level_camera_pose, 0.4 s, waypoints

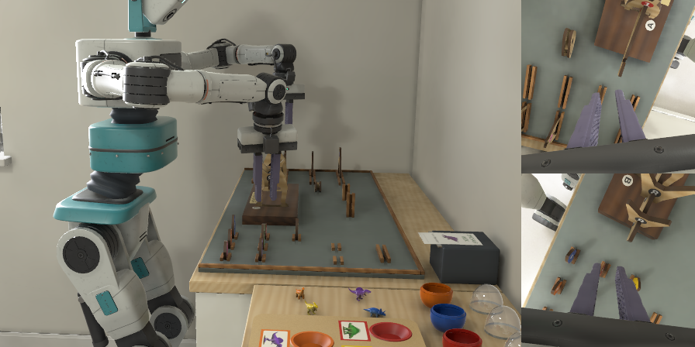R 15 351 1436, -2 98 22, 97 -3 23, 24. L 72 294 1985, 0 100 -1, -93 -1 -37, 24. Base. Camera 466, 0 20 98, 100 -1 0
R504588609498598522597497523024 L518573746500600499407499463024 B500500500

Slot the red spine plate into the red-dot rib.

R504598606502597526600500494024 L520581761500600500400500500024
